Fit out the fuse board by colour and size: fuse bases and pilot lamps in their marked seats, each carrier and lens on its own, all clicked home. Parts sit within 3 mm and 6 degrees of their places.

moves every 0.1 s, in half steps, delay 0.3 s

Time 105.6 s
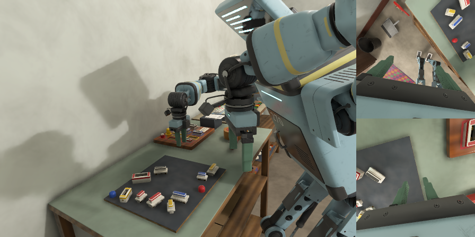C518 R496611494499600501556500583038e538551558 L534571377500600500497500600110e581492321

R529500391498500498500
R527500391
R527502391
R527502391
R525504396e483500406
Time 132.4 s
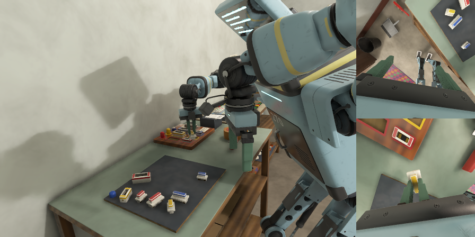C518 R508606518500600500599500515014e557550576 L534571377500600500497500600110e581493321

R467500596502462502500e523494512
R468502593500462502500e518500509
R466500594500462502500e513498506
R469508595502462500500
R468510591502462500500
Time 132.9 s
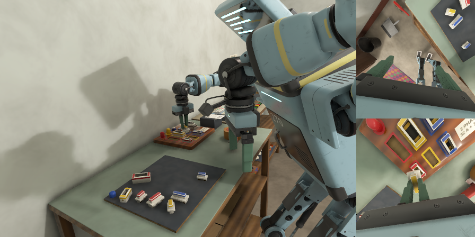C518 R499606547500600500586500550014e567548581 L534571377500600500497500600110e582493321

R471516583500462500500
R480528559500462502500
R490536532500466502500
R494534513502478500500
R498526502
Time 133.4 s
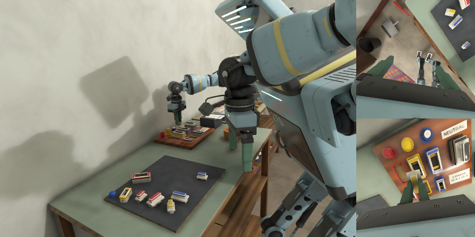C518 R492610569500600500564500577014e567550581 L534571377500600500497500600110e581492321

R500516498500498500500
R500508500
R500502500
hold
hold
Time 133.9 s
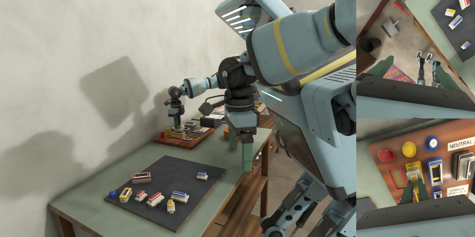C518 R491616571500600500556500583014e566552581 L534571377500600500497500600110e581492321

R500502500500500502500
R500506500
R502510500
R500512500
R500510500
hold
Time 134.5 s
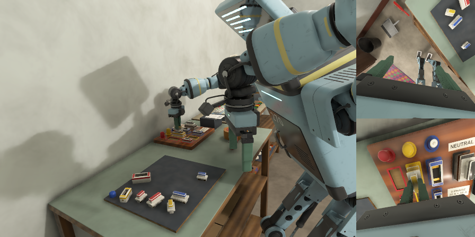C518 R491617571499600500556500583014e567552581 L534571377500600500497500600110e581492321

hold
hold
R500514500
R500526500
R500534500
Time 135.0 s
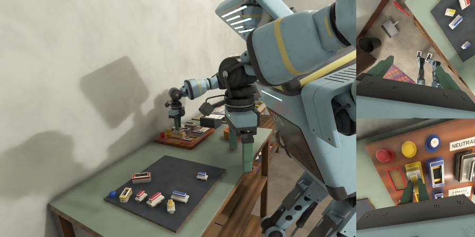C518 R491619571499600500556500583014e567552581 L534571377500600500497500600110e581492321

R500538500
R500536500
R500534500
R500520500
R500506500
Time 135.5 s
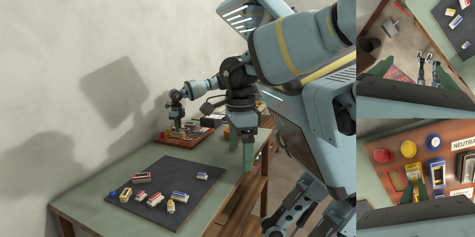C518 R491620571499600500556500583014e566553581 L534571377500600500497500600110e581492321

R500504500
hold
hold
hold
R498504500500500500510
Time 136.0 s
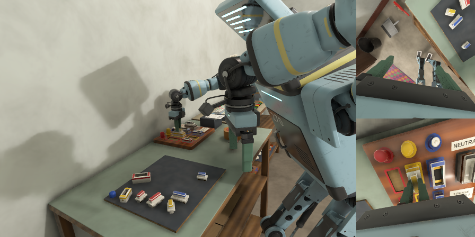C518 R491620571499600500556500583014e567553581 L534571377500600500497500600110e581492321

hold
hold
R500500500
R502494498
R501474496
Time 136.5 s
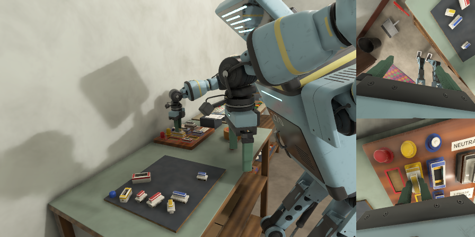C518 R491621571499600500556500583024e566553581 L534571377500600500497500600110e581492321

R499454486
R499454453500500500503e491482498
R499468419e484486493
R499482398500498498500e473494487
R500492392e466498482
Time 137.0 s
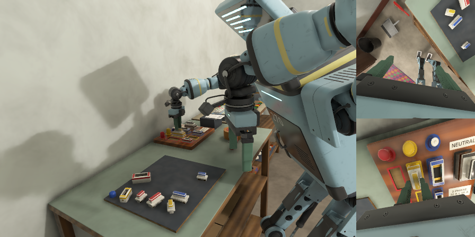C518 R491614568499600500556500583024e566551581 L534571377500600500497500600110e581492321

R500496392498498498500
R500498390498496500500
R502502392
R502500392500498500500
R500500392500498500500
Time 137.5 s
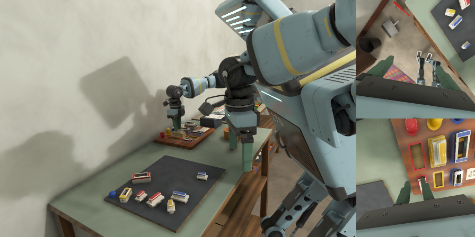C518 R490611544499600500555500583027e560550577 L534571377500600500497500600110e581493321

R500500392e444502451
R500500392500496500500e446498449
R500500392e445498443
R500502390
R500500392498498498500
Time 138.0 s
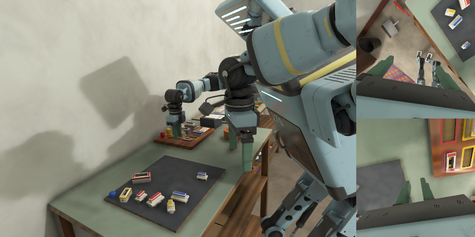C518 R490611512499600500553500585027e543551564 L534571377500600500497500600110e581492321

R500500392498496498500
R500500392500496500500
R500500392
R500500390500498500500
R500500390
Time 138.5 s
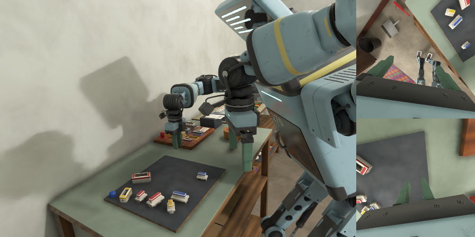C518 R490611485500600500551500586027e532552550 L534571377500600500497500600110e581493321

R500500392498496500500e473496409
R500500392
R500500392
R502502392500498500500
R500502392500496500500
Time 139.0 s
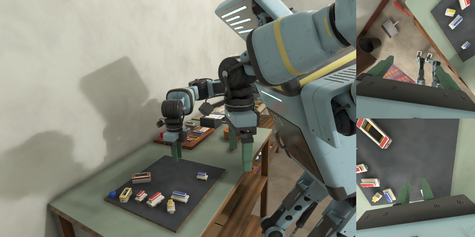C518 R490611453500600500548500588027e521552521 L534571377500600500497500600110e581492321

R499508398
R500516413500498502500
R501532449498498502500
R501544482
R498542500
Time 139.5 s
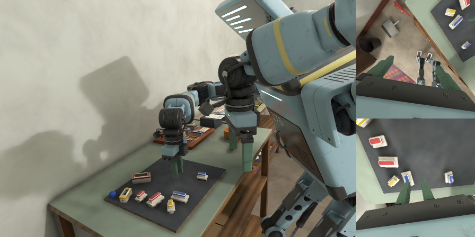C518 R490612425501600500547499588027e520554493 L534571377500600500497500600110e581492321

R498530502500498500500
hold
R500504500
hold
hold
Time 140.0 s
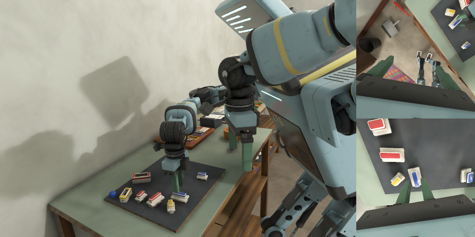C518 R490621421500600500545500589027e521559491 L534571377500600500497500600110e581492321

hold
R500510500
R500520502
R500526502
R498524500
R500518500
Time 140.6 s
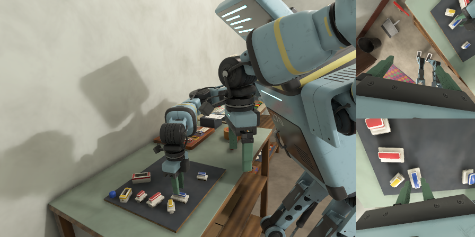C518 R490623421500600500545500589027e521560490 L534571377500600500497500600110e581492321

R500512500
hold
hold
R500500500500500500473
hold
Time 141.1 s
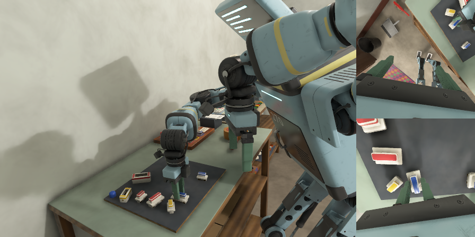C518 R490628421500600500545500589027e522562490 L534571377500600500497500600110e581492321

hold
hold
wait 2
R500472500
R500444502
R501422516
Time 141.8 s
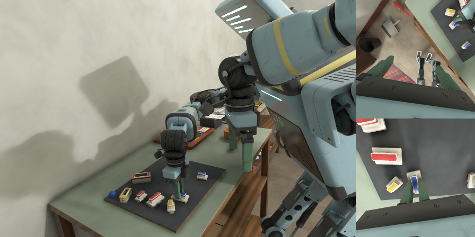C518 R490628421500600500545500589014e522562490 L534571377500600500497500600110e581492321

R503420536
R502432567500502500500
R503456595
R506476611
R507486615500502498500
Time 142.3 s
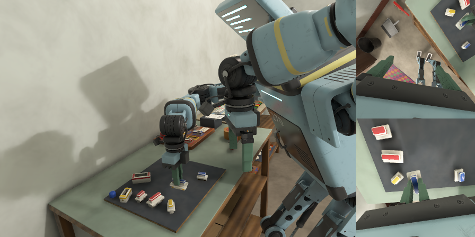C518 R490613425500600500545500589014e520554496 L534571377500600500497500600110e581492321

R505494613
R505498613502504500500
R507500615
R507500615
R505500615500502498500
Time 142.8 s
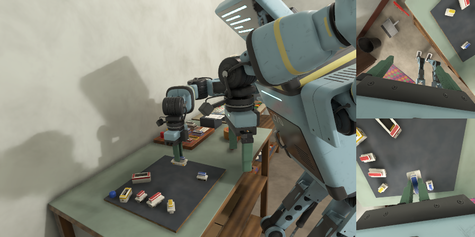C518 R491606453500600499547501588014e521551524 L534571377500600500497500600110e581492321

R505500613500504498500e550494593
R505500613e552492584
R505500613500502500500e557494579
R505500613500502500500
R507500613502504500500
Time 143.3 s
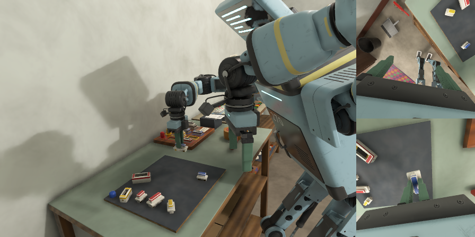C518 R494606487500600500549500587014e535550555 L534571377500600500497500600110e581493321

R507500615
R505500613500502500500
R505500613500502500500
R505500615
R505500615500504500500
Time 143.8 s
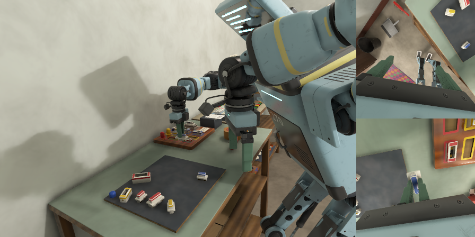C518 R495606517500600500551500586014e552550572 L534571377500600500497500600110e581492321

R505498613
R505498613e549490525
R507502613502502500500
R505502613502504502500
R505506613
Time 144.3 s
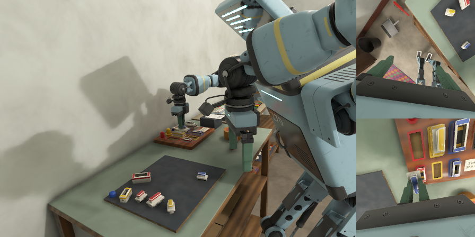C518 R497606548500600499553501585014e568549582 L534571377500600500497500600110e581492321

R505510605500502500500
R505516591500502500500
R503528562502502500500
R502538534502502500500
R500534512
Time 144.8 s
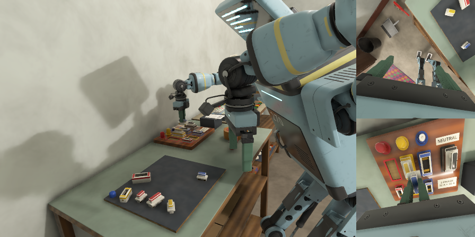C518 R499608575500600499555501584014e575549585 L534571377500600500497500600110e581492321

R499526504
R498516500
R500508498
R500502498
R500502500
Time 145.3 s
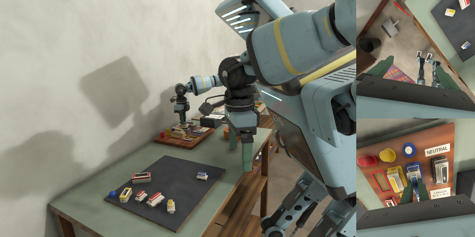C518 R499616584500600500556500583014e575551585 L534571377500600500497500600110e581492321

hold
hold
hold
R502500500
R502502500
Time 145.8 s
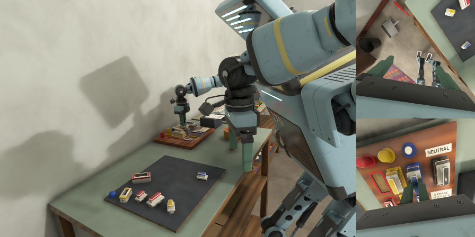C518 R499617584500600500556500583014e575551585 L534571377500600500497500600110e581492321

R502508500
R500512498
R500510498
hold
hold
R500514500
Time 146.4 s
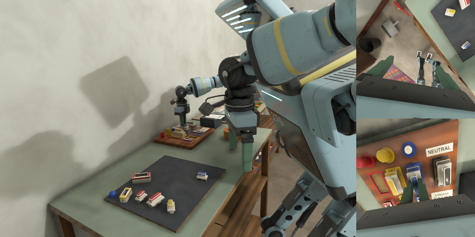C518 R500618584500600500556500583014e575551585 L534571377500600500497500600110e581492321

R500524500
R500532500
R500538500
R500534500
R500532500
R500518500
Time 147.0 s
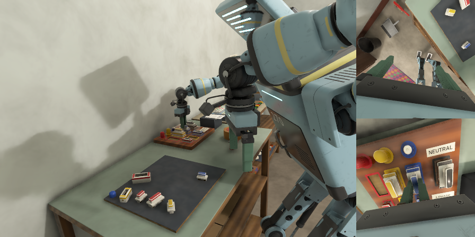C518 R500621584500600500556500583014e575552584 L534571377500600500497500600110e581492321

R500506500
R500502500
hold
hold
hold
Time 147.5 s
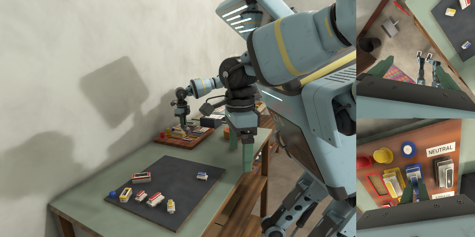C518 R500621584500600500556500583014e575552584 L534571377500600500497500600110e581492321

R500502500500500500510
hold
hold
hold
R500496498
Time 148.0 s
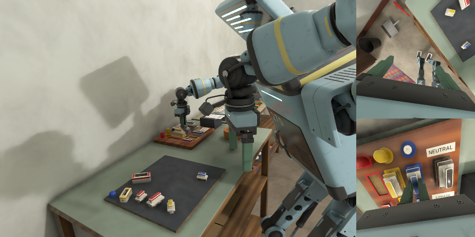C518 R500621584500600500556500583024e575552584 L534571377500600500497500600110e581492321

R499474496
R502452487
R506454454500500500503e505482503
R509468419500498500500
R510482401500496500500
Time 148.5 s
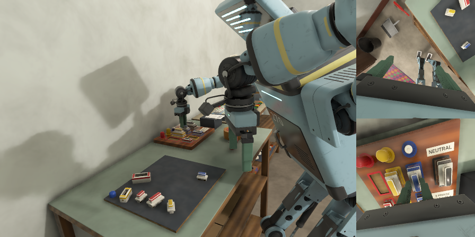C518 R500616583500600500556500583024e576551585 L534571377500600500497500600110e581492321

R512492398
R513496396500496498500
R513498396498496498500
R513500396498496500500
R513500396500496500500
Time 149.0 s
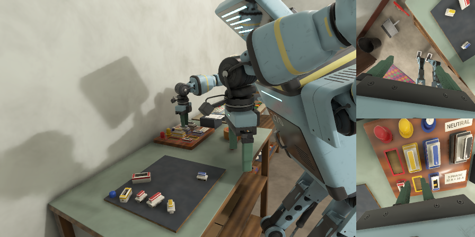C518 R502611558500600501554500584027e574550584 L534571377500600500497500600110e581492321

R511500396500494500500e456498480
R512500398
R512500398498496498500
R513502396498496498500
R513500396500496500500
